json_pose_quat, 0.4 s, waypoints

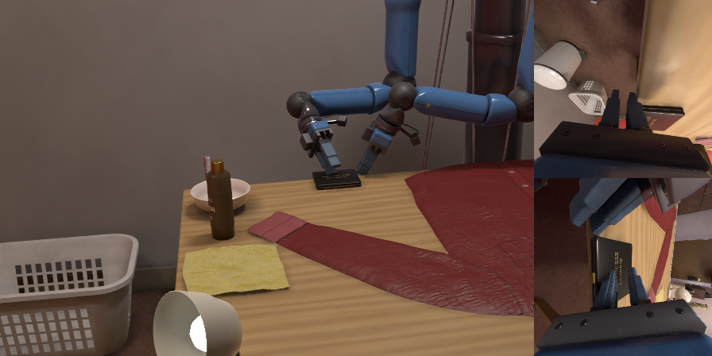R 443 -211 35, 40 73 -56, 26 49 83, 22. L 357 -172 9, 23 -41 -88, 87 49 0, 16. Camera 2006 816 741, -73 -58 -36, -61 79 -6
{"right": {"position": [0.443, -0.211, 0.035], "rotation": [0.120, 0.217, 0.855, 0.454], "gripper": 0.022}, "left": {"position": [0.357, -0.172, 0.009], "rotation": [0.208, 0.492, 0.837, -0.122], "gripper": 0.016}}

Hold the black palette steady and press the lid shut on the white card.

{"right": {"position": [0.465, -0.196, 0.033], "rotation": [0.117, 0.221, 0.859, 0.448], "gripper": 0.024}, "left": {"position": [0.337, -0.148, 0.033], "rotation": [0.209, 0.488, 0.839, -0.121]}}
